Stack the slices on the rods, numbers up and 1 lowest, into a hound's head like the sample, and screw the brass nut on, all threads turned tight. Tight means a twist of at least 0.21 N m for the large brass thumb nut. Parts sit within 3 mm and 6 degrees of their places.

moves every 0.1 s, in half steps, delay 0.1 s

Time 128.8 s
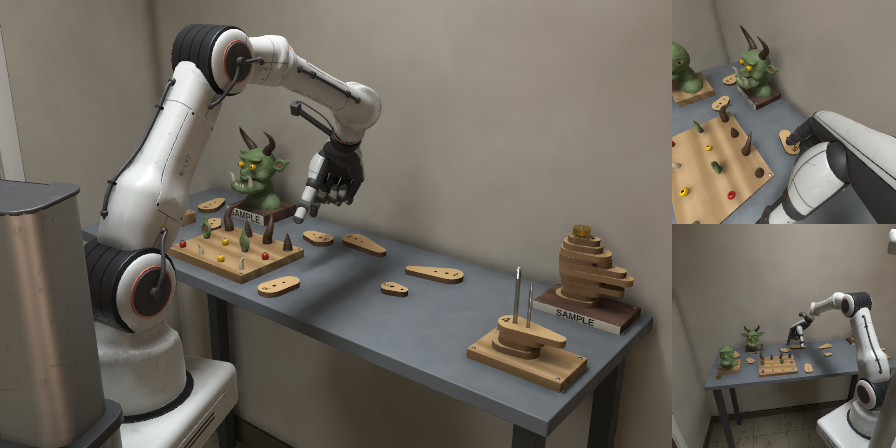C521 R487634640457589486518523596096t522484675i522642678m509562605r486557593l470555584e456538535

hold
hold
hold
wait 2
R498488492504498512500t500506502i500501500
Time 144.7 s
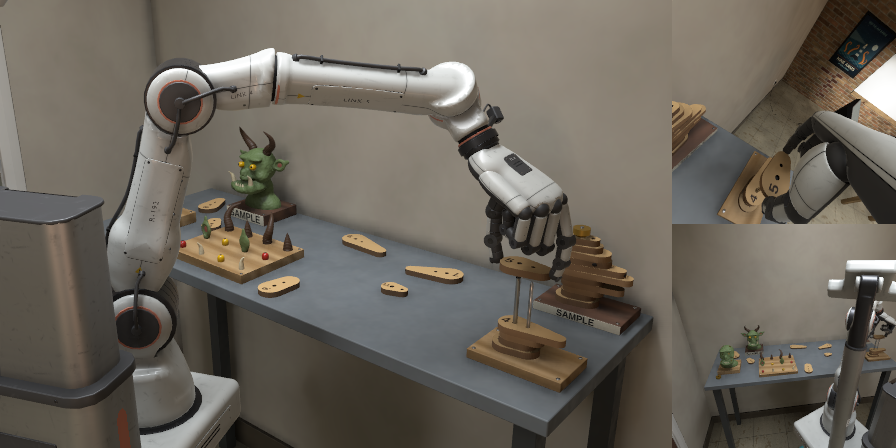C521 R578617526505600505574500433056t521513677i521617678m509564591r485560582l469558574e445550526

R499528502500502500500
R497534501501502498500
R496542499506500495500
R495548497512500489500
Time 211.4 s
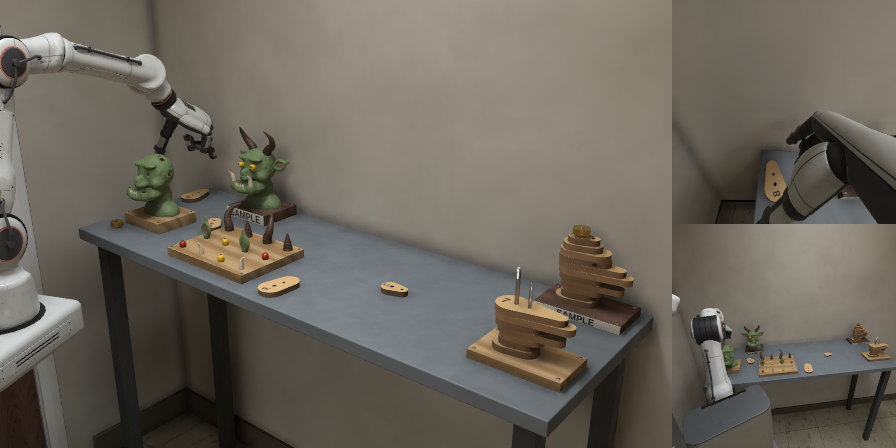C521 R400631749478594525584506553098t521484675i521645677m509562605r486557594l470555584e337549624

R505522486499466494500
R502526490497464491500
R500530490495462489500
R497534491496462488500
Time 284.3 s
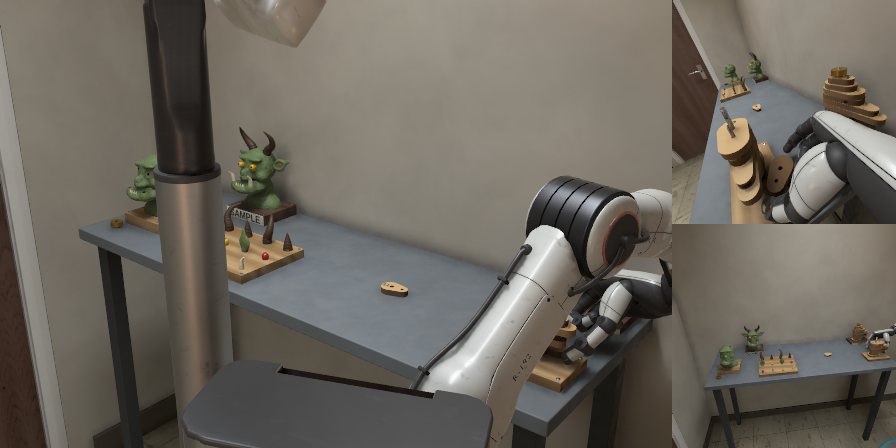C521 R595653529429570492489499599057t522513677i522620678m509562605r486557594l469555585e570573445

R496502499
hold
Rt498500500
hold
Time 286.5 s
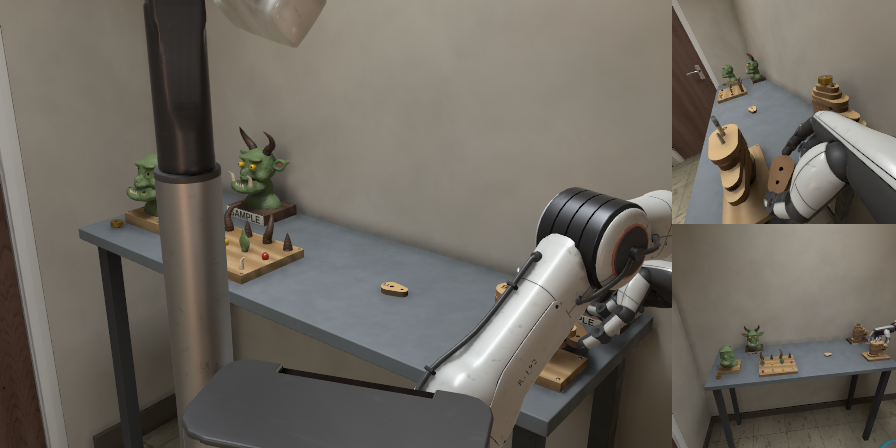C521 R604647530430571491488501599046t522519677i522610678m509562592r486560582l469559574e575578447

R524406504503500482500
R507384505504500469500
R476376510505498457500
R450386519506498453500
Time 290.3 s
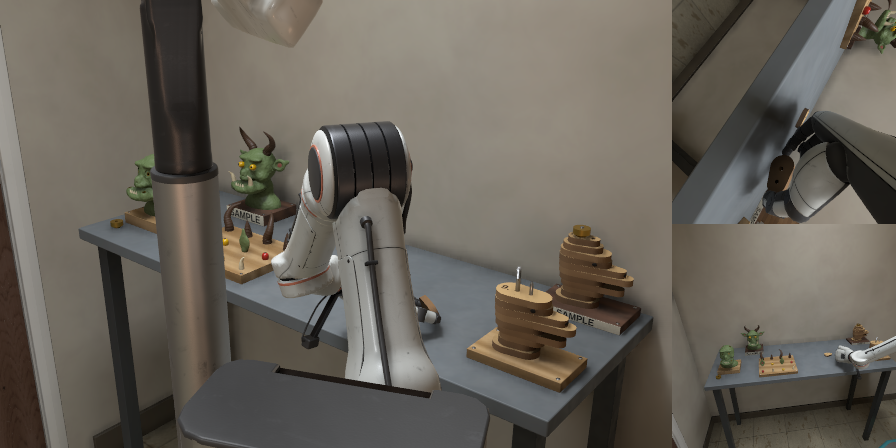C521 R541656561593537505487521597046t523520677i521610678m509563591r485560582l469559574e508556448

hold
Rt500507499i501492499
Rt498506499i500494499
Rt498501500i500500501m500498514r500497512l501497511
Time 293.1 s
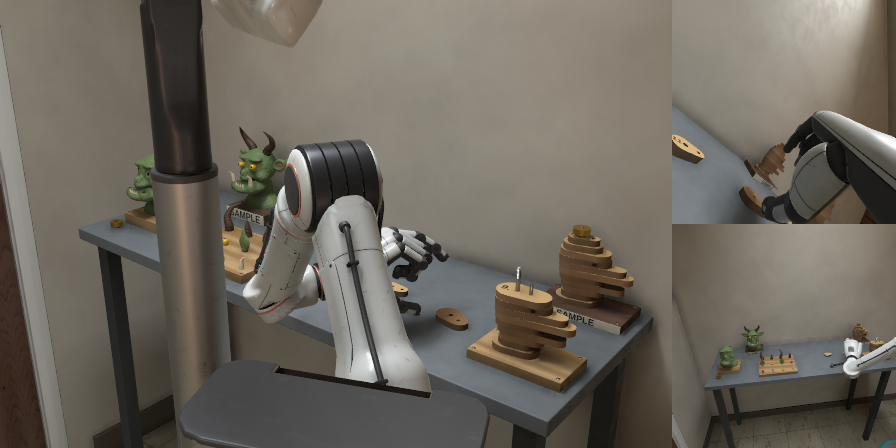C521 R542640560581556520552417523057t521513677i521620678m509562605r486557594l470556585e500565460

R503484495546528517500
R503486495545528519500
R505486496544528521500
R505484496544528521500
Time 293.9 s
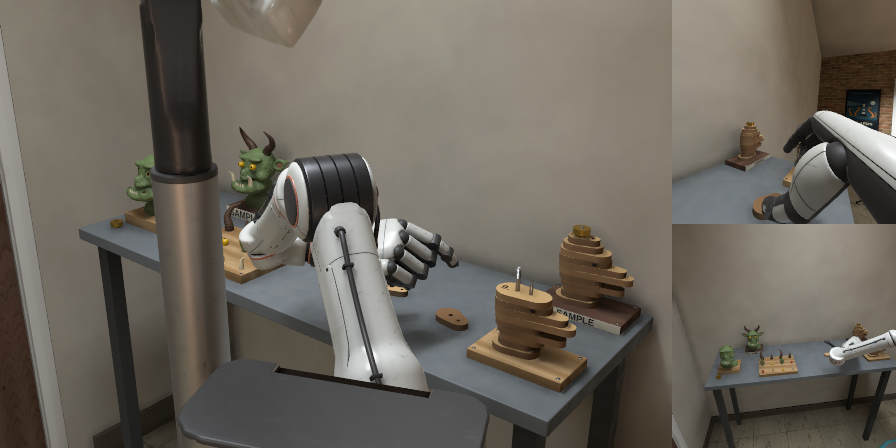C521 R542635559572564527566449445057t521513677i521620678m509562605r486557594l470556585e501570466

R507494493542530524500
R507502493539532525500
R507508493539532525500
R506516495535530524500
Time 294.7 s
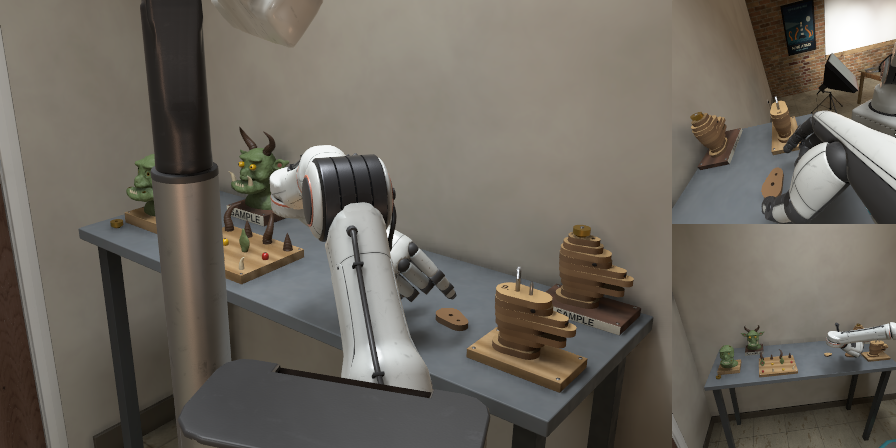C521 R543641559564569533545500411057t521513677i521620678m509562605r486557594l470556585e505571469

R501508496500500500500
R499498497
hold
hold
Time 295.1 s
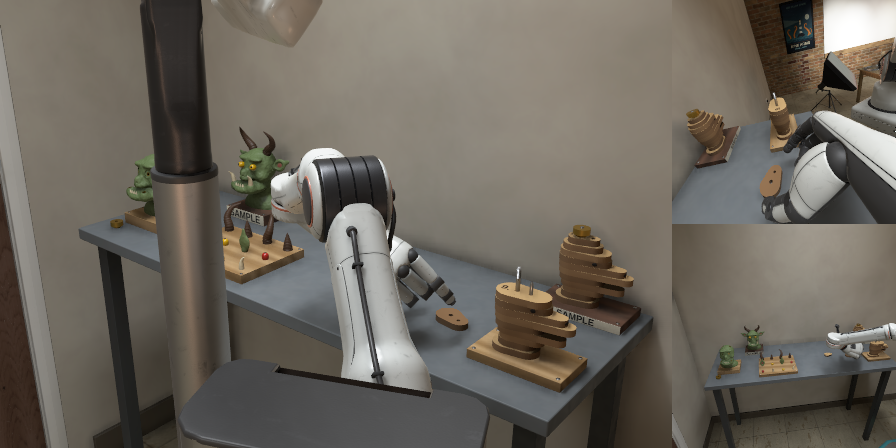C521 R543642558564569533545500411057t521513677i521620678m509562605r486557594l470556585e505571469

R514506500497500501500
R530518502
R544534504498500499500
R545548505498502499500
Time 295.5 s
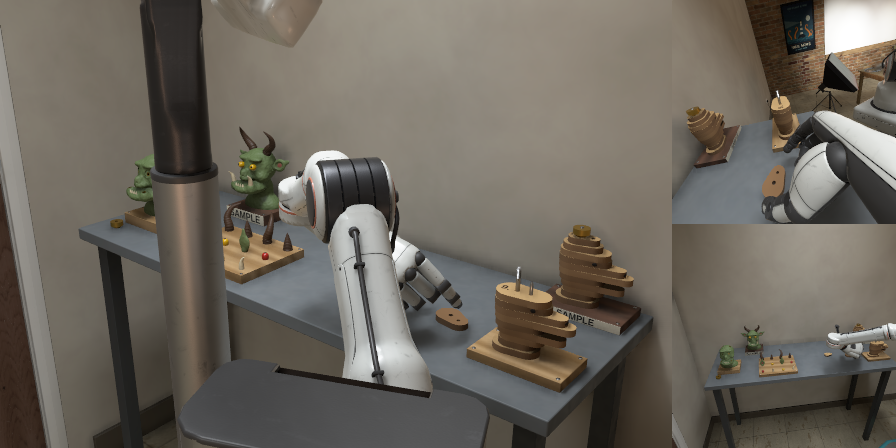C521 R549647559565570531545499411057t521513677i521620678m509562605r486557594l470556585e507573471

R535552502
R520542499
R508528496
R502518497
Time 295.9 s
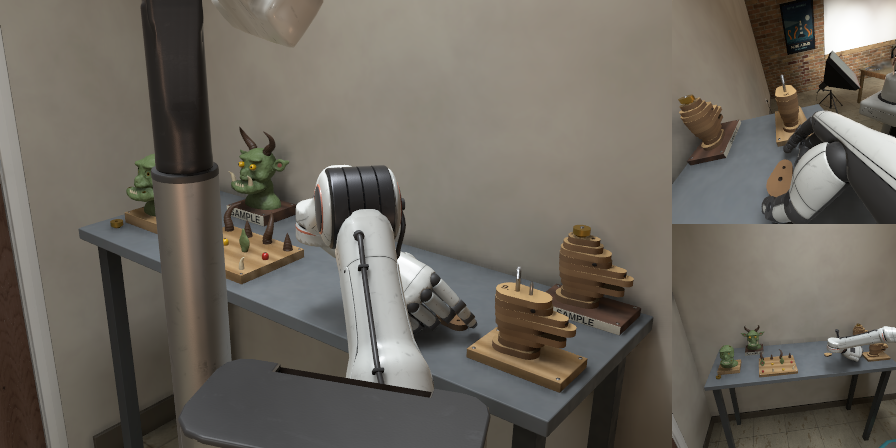C521 R554656560565569530544498410057t521513677i521620678m509562606r486557594l470556585e508576474

R499512497
R501508498
R501506498
hold
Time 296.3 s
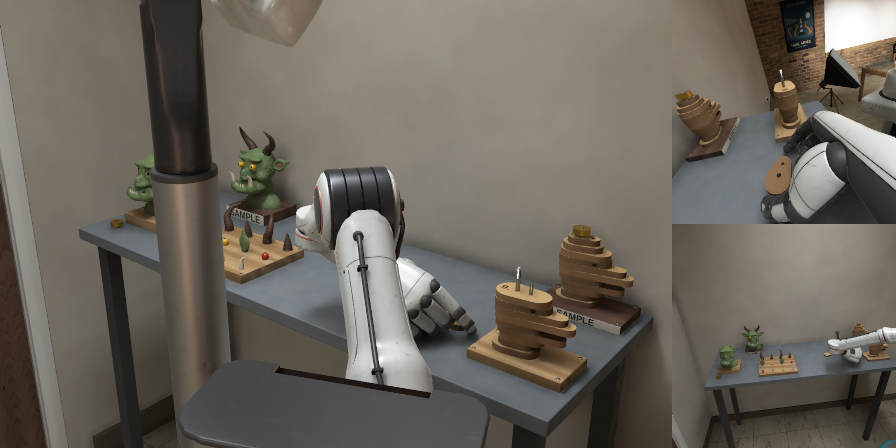C521 R554658560565569531544499410056t524514677i521620678m509562606r486557594l470556585e508576474

Rt496499500
hold
Rt496500500i500499500
R502502497t497506500i500493500
R502500497t497512500i500488500
Ri500488500
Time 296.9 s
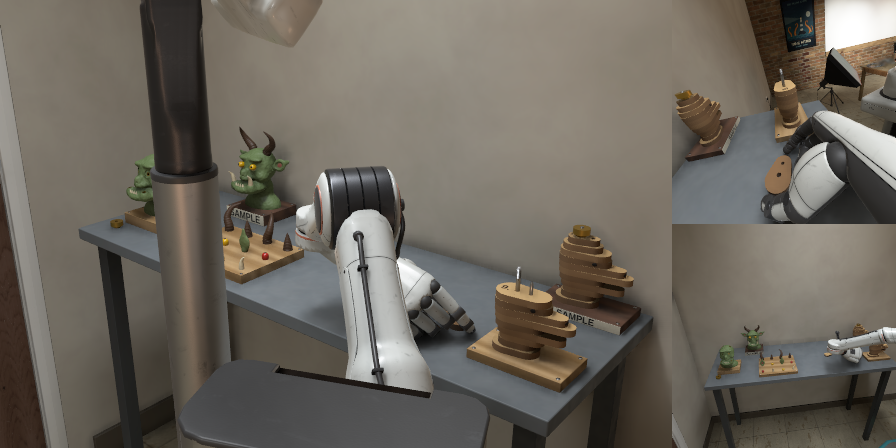C521 R554658560565569531544499410049t524518677i521613678m509562606r486557594l470556585e508576474

Rt498511500i501488500
Rt498501500i501498500m500500499r500500499l500500499
Rt498505499i501495499m500500496r500500496l500500496
Rm500499495l501500496
Rt498507499i500493499m500500495r500500496l501501496
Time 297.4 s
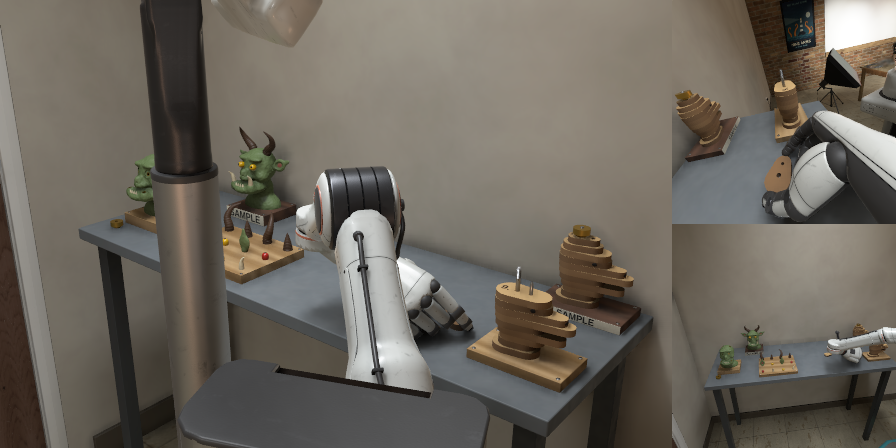C521 R554658560565569531544499410046t524519677i522610678m509562603r486557591l470556582e508576474

Rm500500495r500500496l501501496
R502494497
R502486497m500500496r500501496l500501497
R501476496t499508500m500500496r500501496l500501497
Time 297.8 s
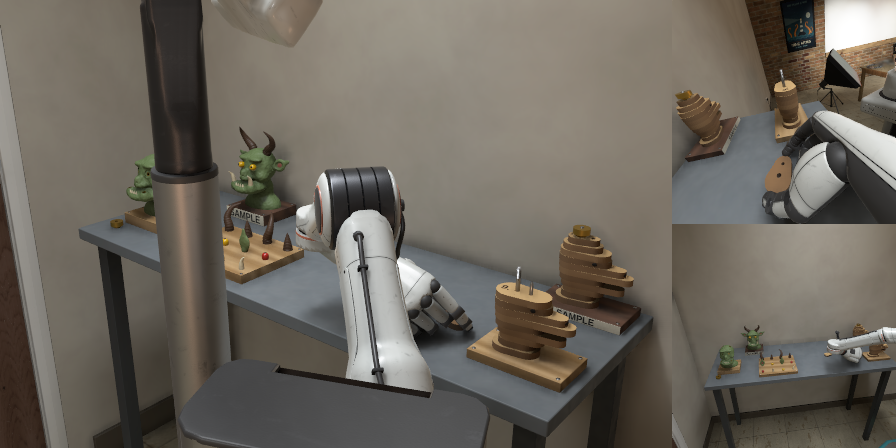C521 R554657560565570531544499410045t522519677i521610678m509561597r486557587l470557578e509576474

R498470496498498499500
R495468497488488489500t501507500m500501497r500502498l500501498
R493470495475476480500
R493472495466470472500m500501498r499502498
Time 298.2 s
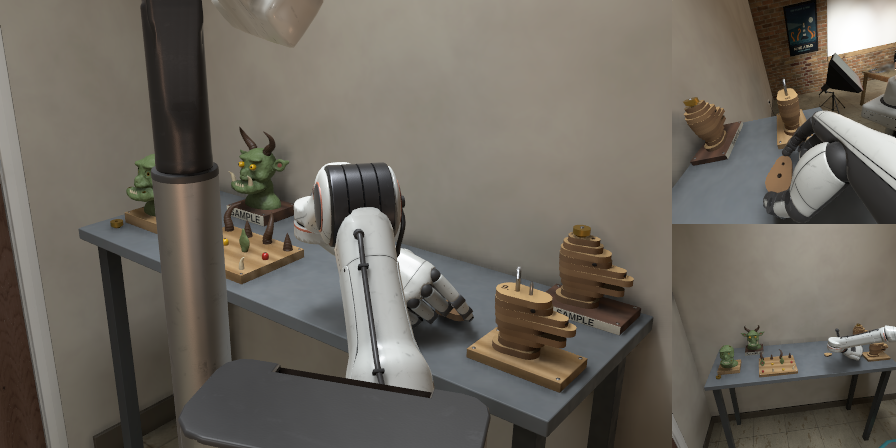C521 R553652560566569531547494412045t522519677i521610678m509562593r486558583l469558575e508575473

R493476495464468471500
R492480494463468469500
R490482493462470471500
R489484495460472470500
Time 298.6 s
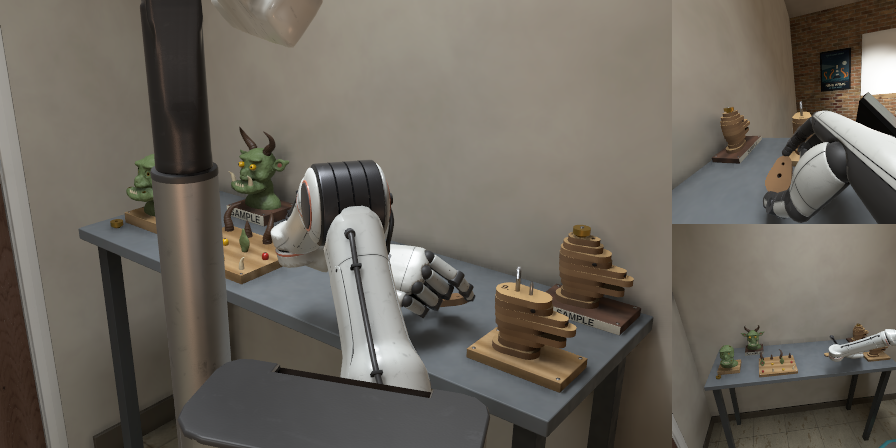C521 R552646559572562529563457435046t522519677i521610678m509563591r486560582l469559574e503573470

R489486495460472470500
R488488492459472472500t502507499
R488488492459474472500
R488490492459476472500
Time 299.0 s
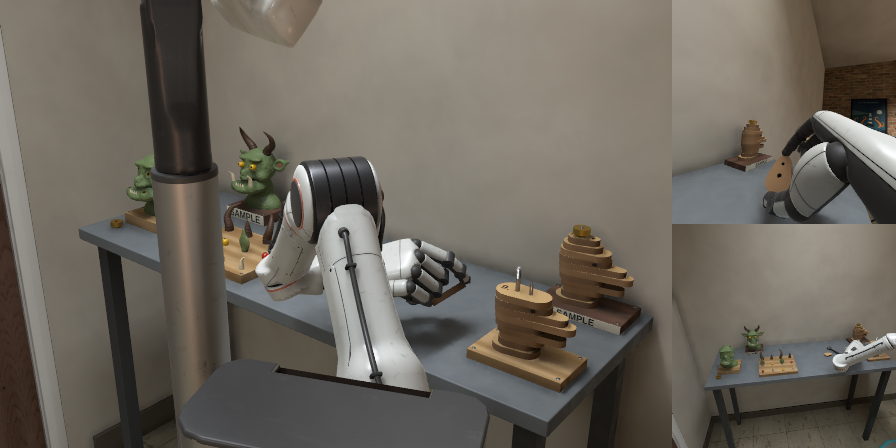C521 R549643558579555527561428467046t523519677i521610678m509563591r485560582l469559574e501571467

R488494492458476473500
R487494491457476475500
R486494493457478475500
R486498493457480475500
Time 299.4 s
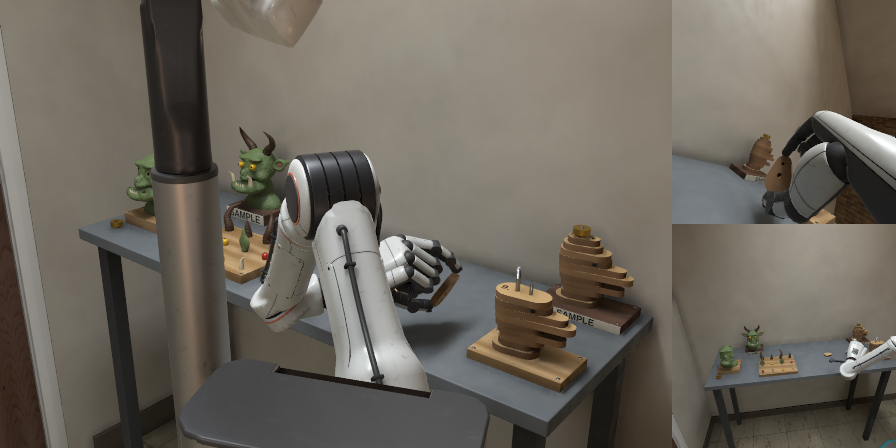C521 R546641556584548524548412505046t524519677i521610678m509563591r485560582l469559574e500567463

R487500491457480475500
R485502490454482475500
R485502490453482477500
R485506490453482477500
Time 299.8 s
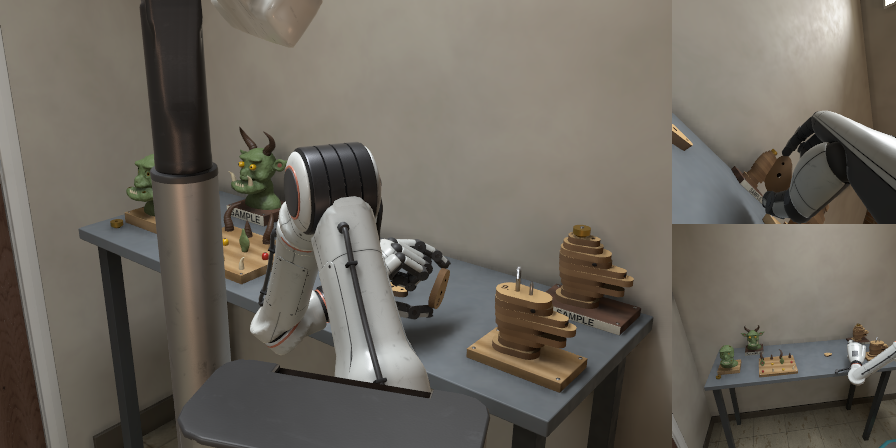C521 R543641555590539521527413542046t524519677i521610678m509563591r485560582l469559574e501564458

R487506491453484477500
R487510491452486479500
R488512492452488479500
R488514492450488480500
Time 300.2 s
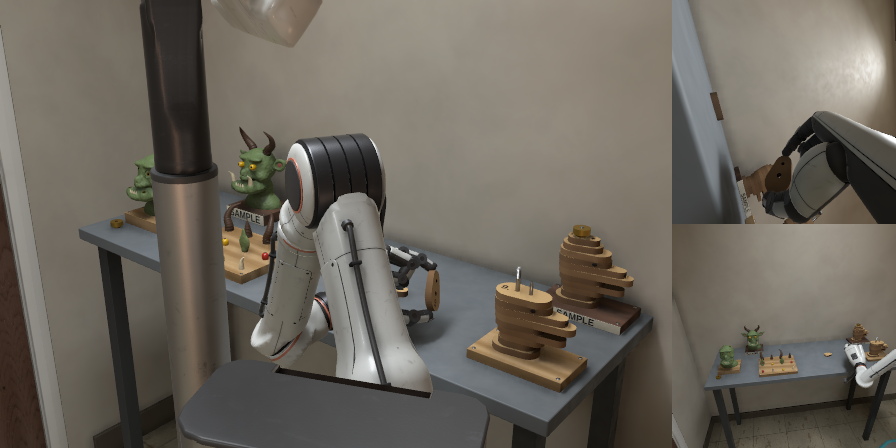C521 R540643553594530519507432573046t524519677i521610678m509563591r485560582l469559574e502560453

R488516492450490480500
R491516492449490482500
R490520493449492482500
R490522493449492482500
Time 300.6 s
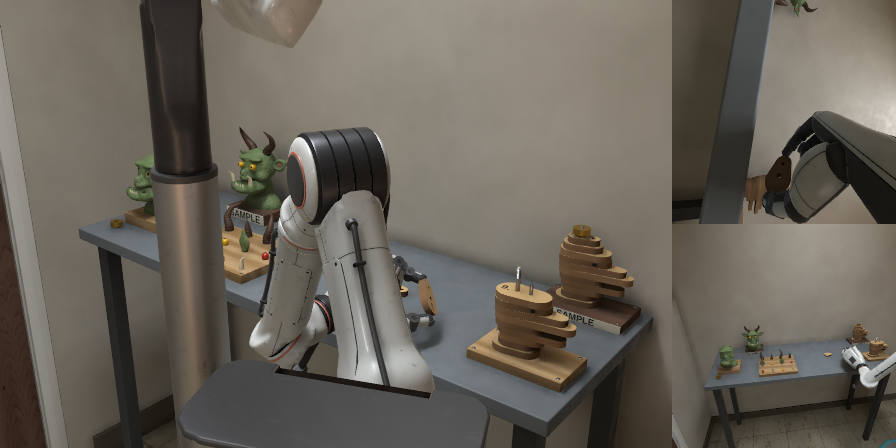C521 R538646552596522516494461592046t524519677i521610678m509563591r485560582l469559574e503558450

R492526494448494484500
R495530494462496488500
R496532495481498496500
R498526496493498500500
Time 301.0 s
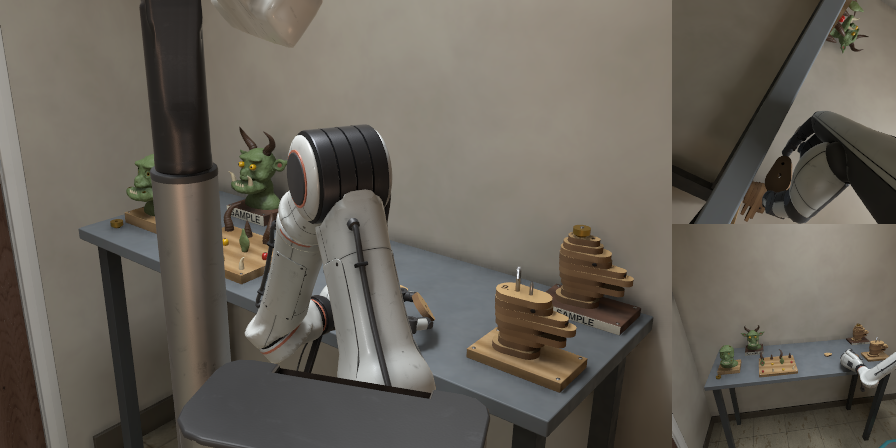C521 R536652551598514513487499599046t524519677i521610678m509563591r485560582l469559574e502558450

R499518497
R501514496
R502510497
R501504498
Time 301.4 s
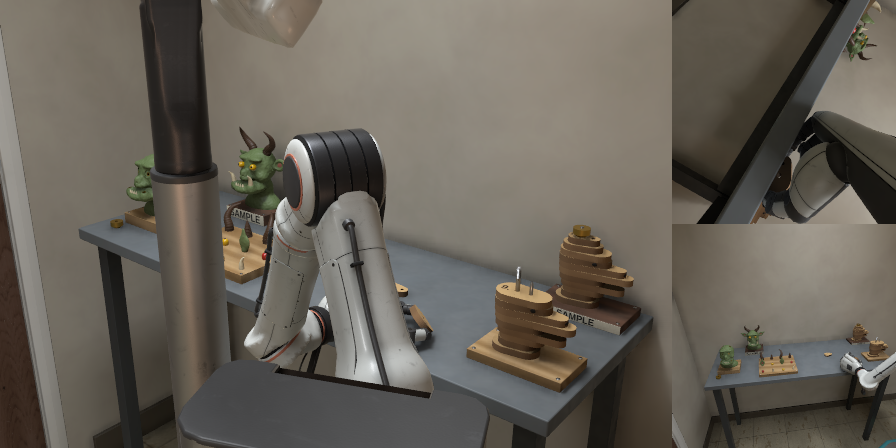C521 R535657551598514514486500599046t524519677i521610678m509563591r485560582l469559574e501560452

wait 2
R501498498t499506500i500494500
Rt500503500i500497500
R499500497t500499500i501500500
Ri500501500
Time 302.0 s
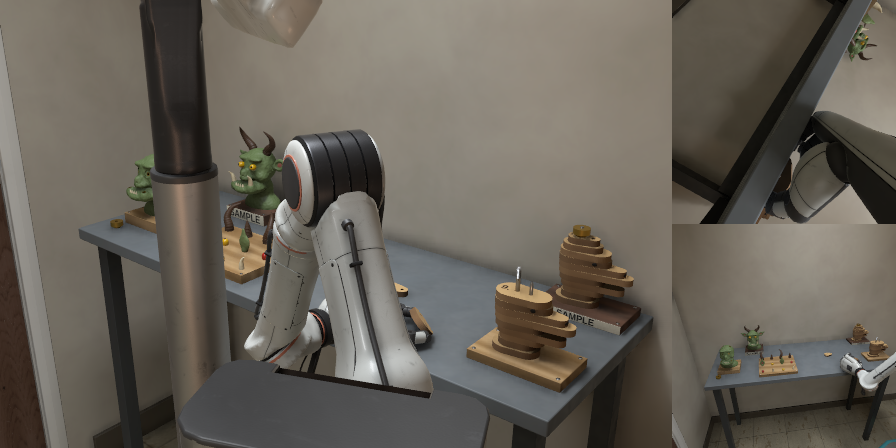C521 R535657551598514514486500599046t523519677i521610678m509563591r485560582l469559574e501560452

R501498498t500498500i500502500
Rt500498500i500502500
Rt500496500i500504500
Rt499492500i500510500m500499506r500498505l501498503
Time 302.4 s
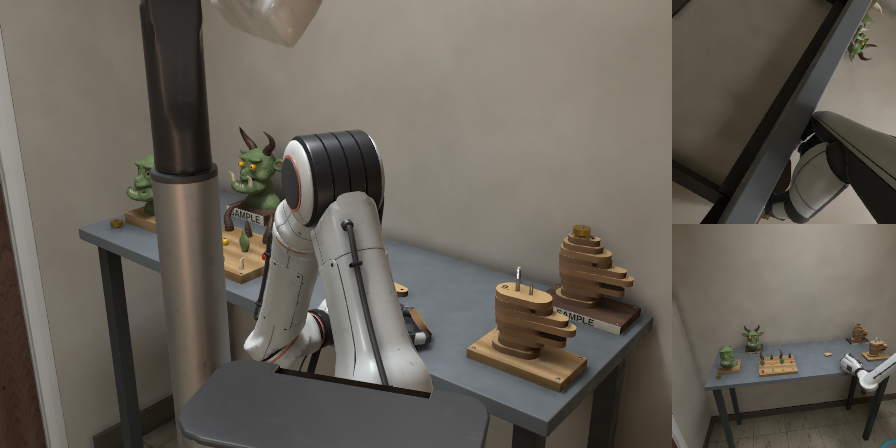C521 R535657551598514514486500599050t524517677i521613678m509563591r485560582l469559574e501560452

Rt498492500i500510500m500499510r500498506l501497505
R501496498t498495500m500499510r500499504l500499503
R502486497m500500507r500500503l500500502
R502474497501500503500i500501500m500500504r500500503l501500502
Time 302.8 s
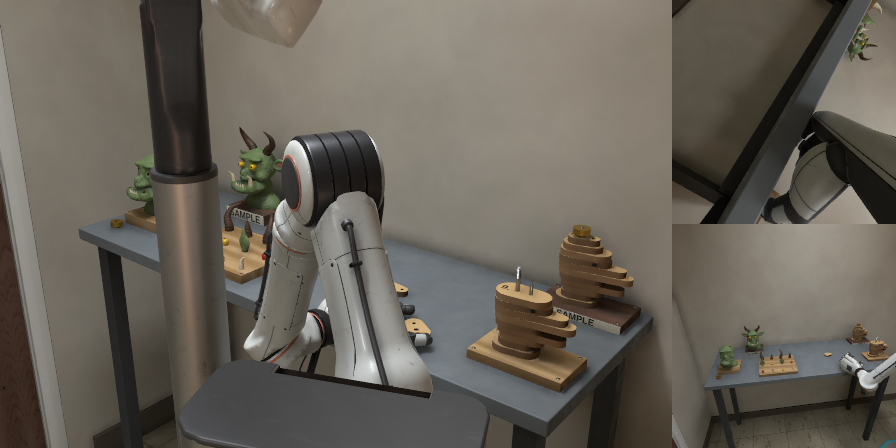C521 R535657551598514514486500599062t522509677i521623678m509561602r486558587l469556578e501559451

R502464497499500516500l501500502
R503460495496500531500m500500501r500500503l501500502
R506456495493502546500m500500501r500500503l500500502
R506458495492502553500r500500503l500500502
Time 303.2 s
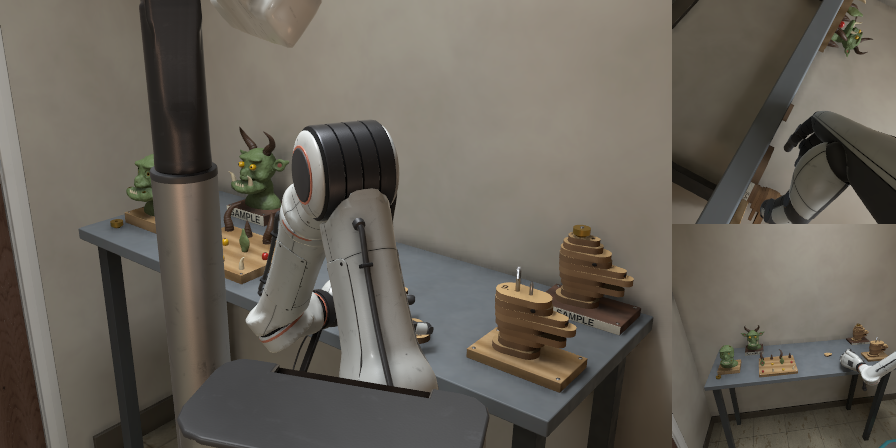C521 R535650550595529513486501599063t521508677i521624678m509561605r486557591l470556581e508552438

R506460495493500556500r500500502l500500502
R507466493493500556500l501500502
R509466494494500554500r500500501
R509472494494500547500l501499501
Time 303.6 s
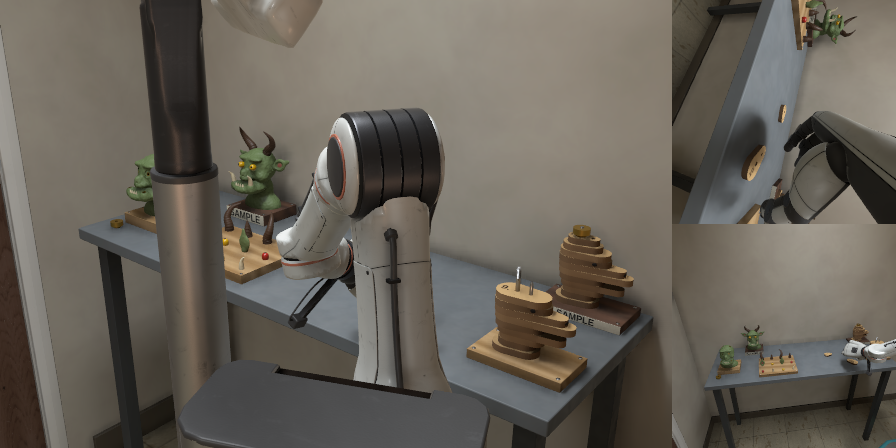C521 R536644549575565510486501599063t521508677i521624678m509561605r486557593l470556584e516547421

R507478493496500541500
R506482495497502537500
R507482493496502534500
R507486493494502533500
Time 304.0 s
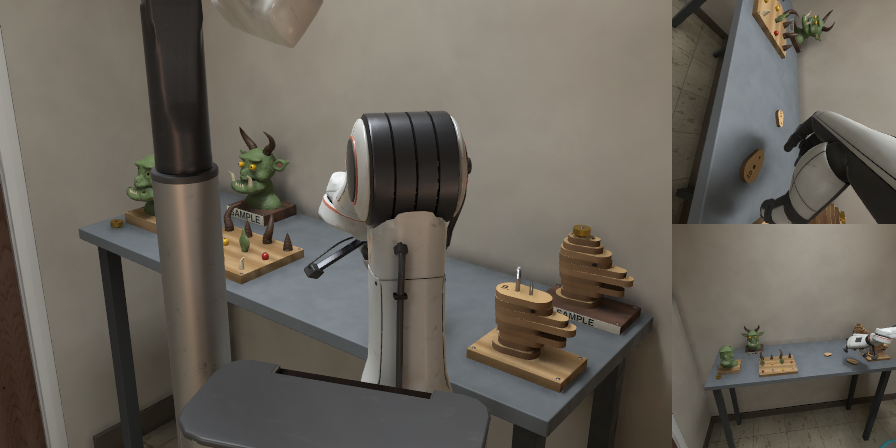C521 R536641548553584507486500599063t521508677i521624678m509561605r486557594l470555585e518547414

R508488491496502531500
R507490490496500531500
R506492487496500531500
R506494487496502534500
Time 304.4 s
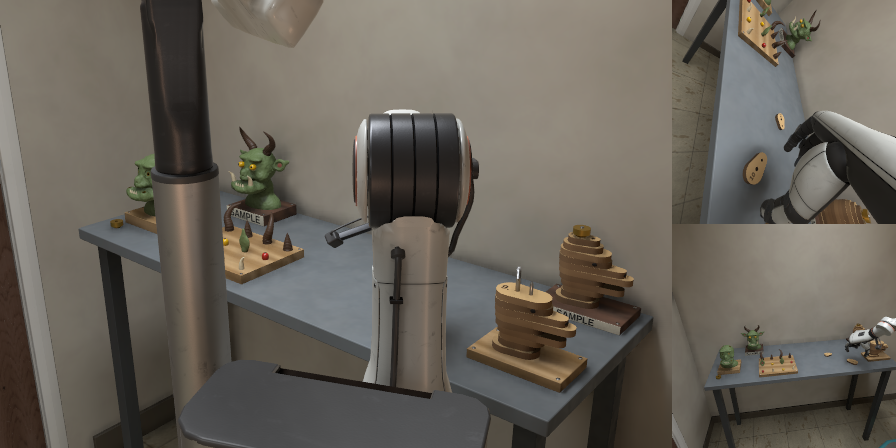C521 R536639546533594504486501599063t521508677i521624678m509561605r486557594l470555585e519547412

R507500486494502537500
R507508486493500539500
R509516487495500543500
R510522490495500543500
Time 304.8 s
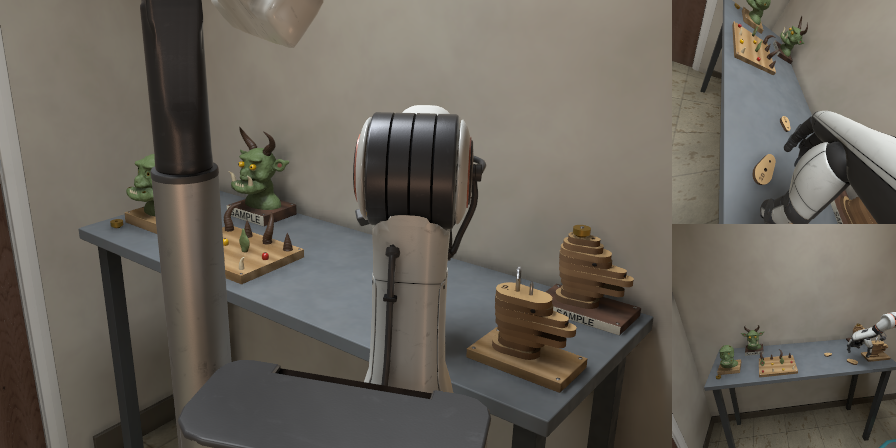C521 R536639543510600500486501599063t521508677i521624678m509561605r486557594l470555585e519547414

R507526493496502531500
R503524495497502518500
R499514494
R499504497
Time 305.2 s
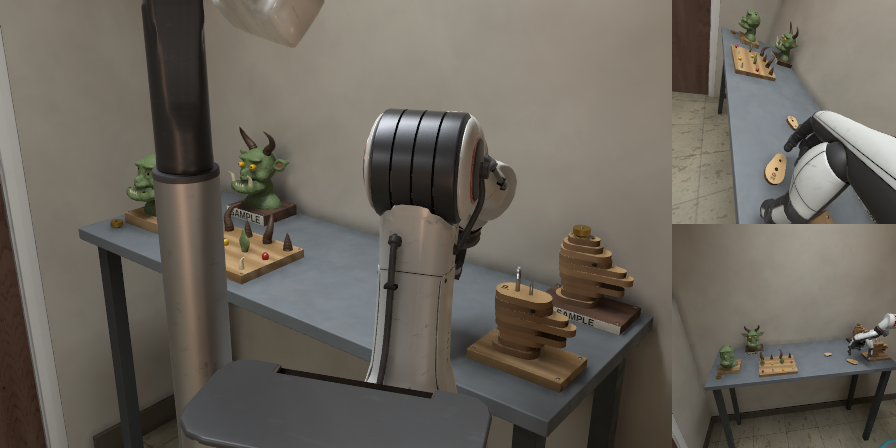C521 R537645542486599498486500599063t521508677i521624678m509561605r486557594l470555585e522547420

R501500498500500500500
hold
hold
R498498499
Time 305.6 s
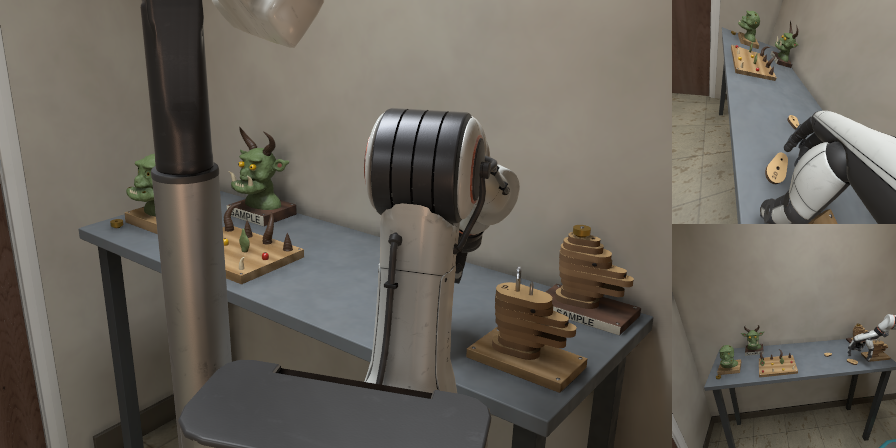C521 R537645542486599498486500599063t521508677i521624678m509561605r486557594l470555585e522547420

hold
R501502506t500504500i500496500
R504512519503504499500t500503500m500500499r500500499l500500499
R503524531503508499500t500501500i500499500m500501500r500499500l500501500
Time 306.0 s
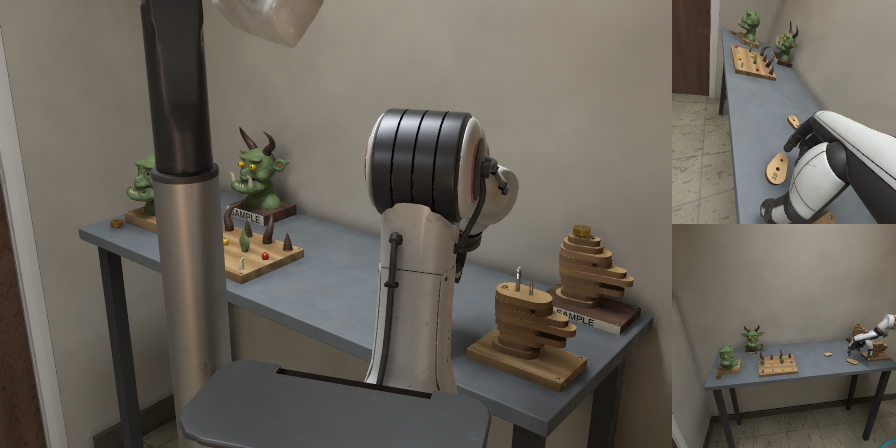C521 R537646544486599499487500599059t522511677i521621678m509561605r486557594l470555584e523548421

R501534537502510501500t500501500i500499500r500499500
R501536530502508501500t500505500i501495500m500500498r500500498l500500499
R501532516t500501500i501499500m500500501r500501500l501500500
R501524506503502499500t500501500i500501500m500500501
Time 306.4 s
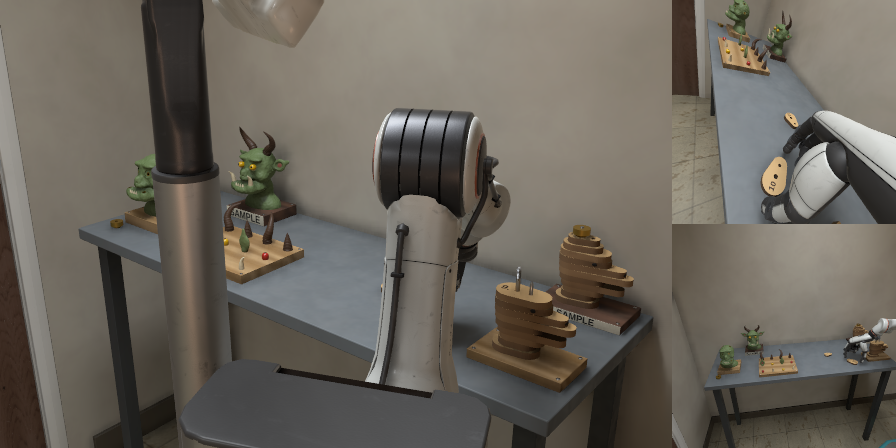C521 R537653551485599499493500600055t522513677i522618678m509562604r486557593l470556584e525549428

R500516500t500499500r500500501
R498510499
R501508498
hold
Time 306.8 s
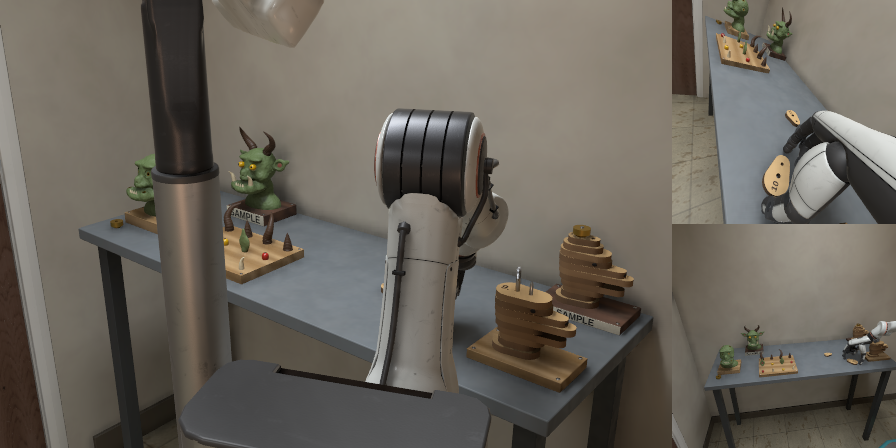C521 R537657551486599500493499600057t522513677i521620678m509562605r486557594l470556584e525549430

R499502497
Rt499500500
R499502497500500500500
hold
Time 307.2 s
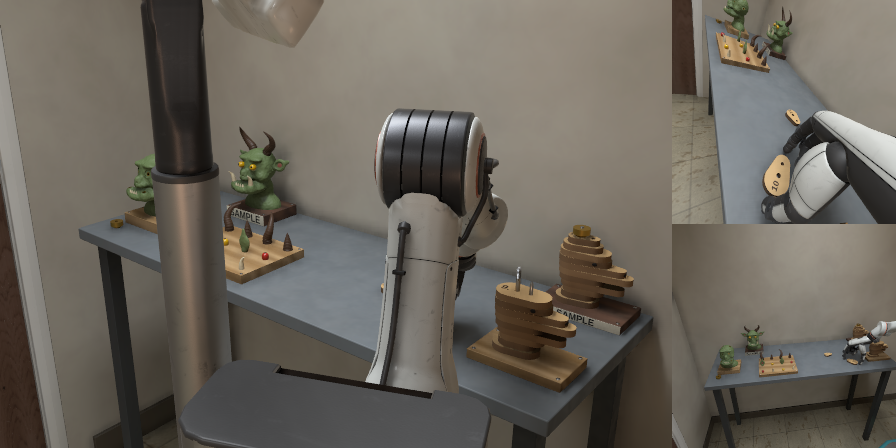C521 R537657551486599500493499600057t522513677i521620678m509562605r486557594l470556584e525549430

hold
R501500498t500505500i500495500
Rt500511500i500489500
Rt500512500i500488500
Rt499511500i500488500
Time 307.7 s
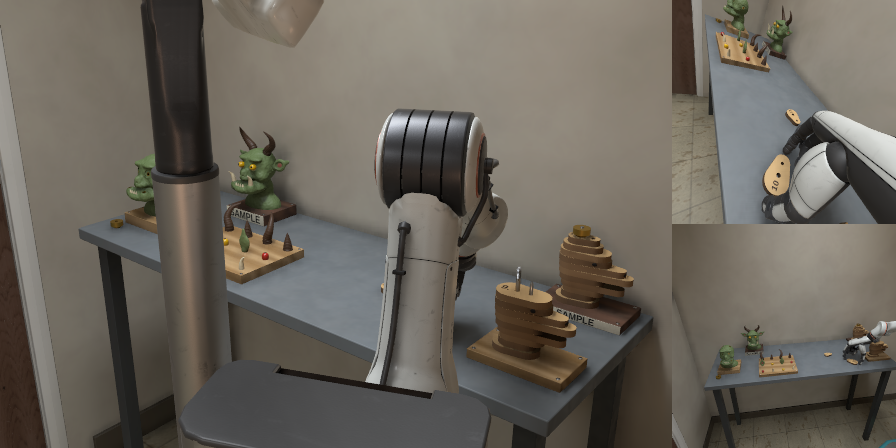C521 R537657551486599500493499600051t522516677i521614678m509562605r486557594l470556584e525549430

Rt499500500i500499500
Rt500504499i501496499m500500497r500500497l500500498
R499500497t500505499i501495499m500499495r500500496l500500496
Rt500508499i501493499r500500496
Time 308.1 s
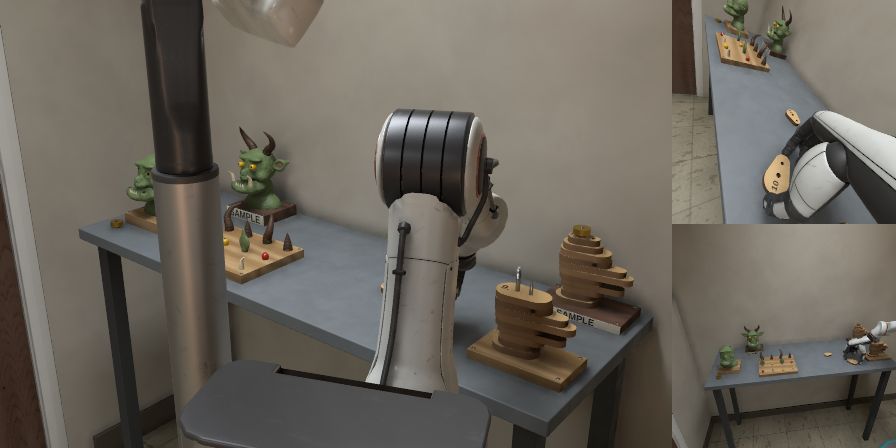C521 R537657551486599500493499600046t522518676i522610678m509562602r486557591l470556582e525549430

R499496497m500500495r500500496l501501496
R501484498m500500495r500500496l501501497
R501470498m500500496r500501496l501501497
R503454499499502502500m500500496r500501496l500501497
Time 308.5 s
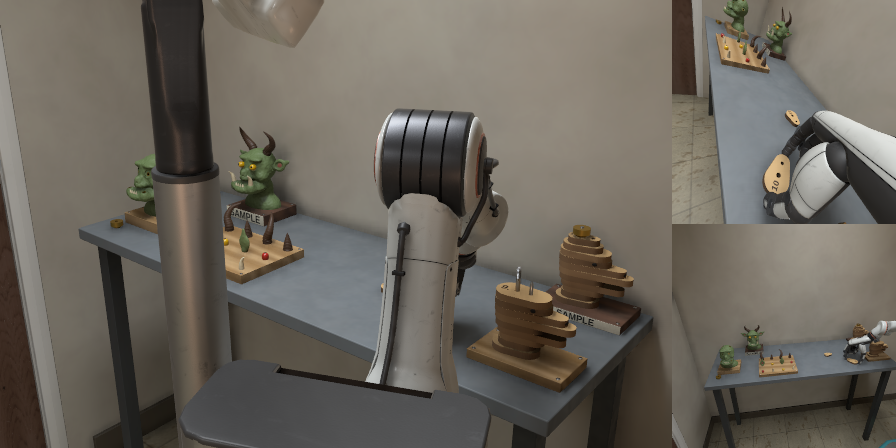C521 R537655551486599500493499600046t521519676i522610678m509562597r486557587l470557578e525549429

R507442500498506506500
R516434499499518519500m500501497r499501497l500501497
R524430497500528532500
R528434495503534538500t501507500m500501498r499502498
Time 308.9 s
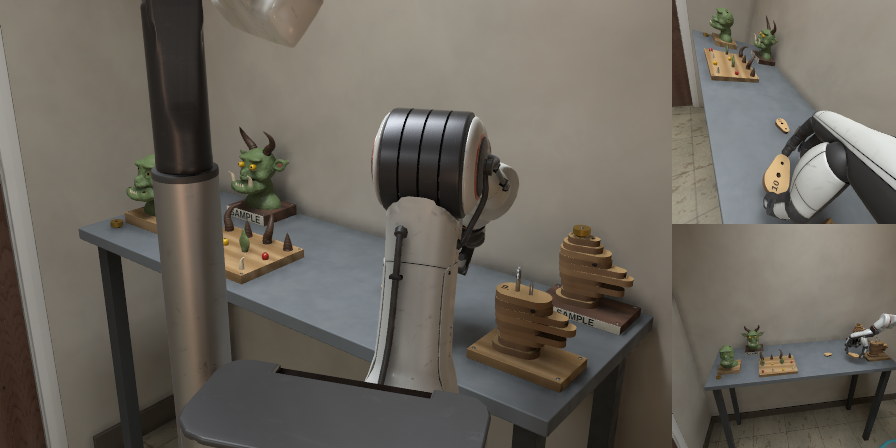C521 R539640551473596502506499600046t521519676i522610678m509563593r486558582l470558574e525548425

R528440495506536541500
R527448492509538540500
R527448492508540537500
R525448488510544531500
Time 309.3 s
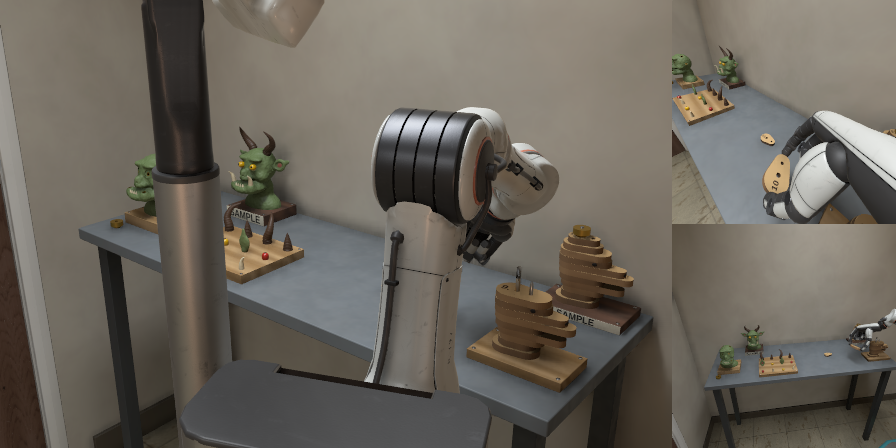C521 R544628551449584519534500594046t522519677i522610678m509563592r486559581l469559574e524547419

R522446489511546522500
R520450489505544511500
R515458493501538503500
R511464495499532497500
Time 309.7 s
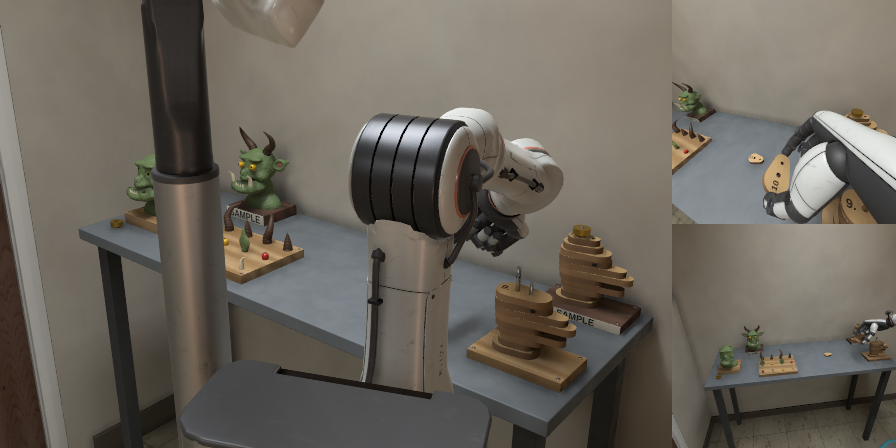C521 R549617550449576540563501578046t522519677i522610678m509563591r486559581l469559574e517547407

R509466494499528497500
R508470496499526497500
R506474495499524497500
R506474495499522497500
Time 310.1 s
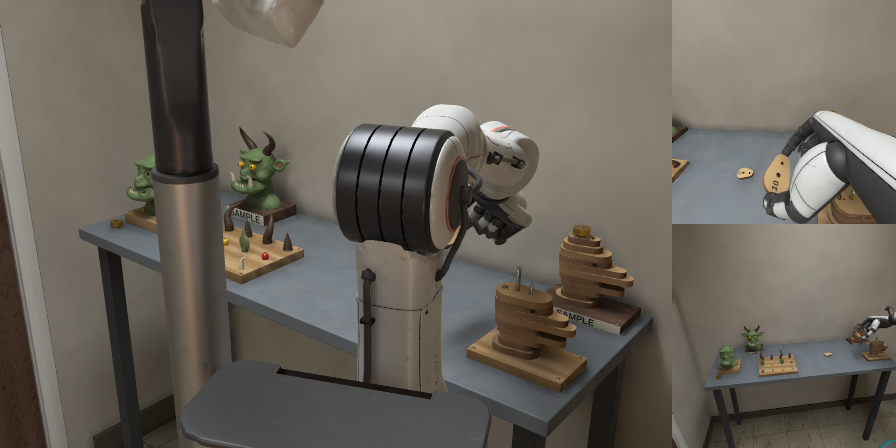C521 R551610550459576550578501563046t522519677i522610678m509563591r486559581l469559574e514547400

R508474496499522497500
R507474497498522499500
R508476496498522499500
R509474494500524500500
